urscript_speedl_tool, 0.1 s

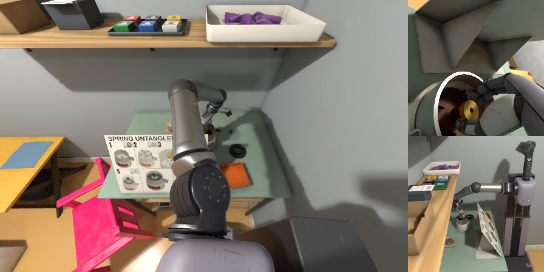R 6 577 496, 1 100 0, -81 0 -59, 28, tips 14 19 104, 20 59 105, 5 59 105, -9 34 51. Base. Head -86 52. Camera 693, 0 79 62, 100 0 0

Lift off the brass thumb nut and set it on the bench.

speedl(in_tool([0.001, -0.006, 0.001, -0.08, -0.02, 2.17]), a=5)
rq_move(159)
set_thumb([-0.011, -0.006, 0.000])
set_index([0.000, 0.017, 0.000])
set_middle([0.000, 0.000, 0.000])
set_ring([0.000, 0.000, 0.010])
set_base([0.000, 0.000, 0.00])
set_head([0.00, 0.00])
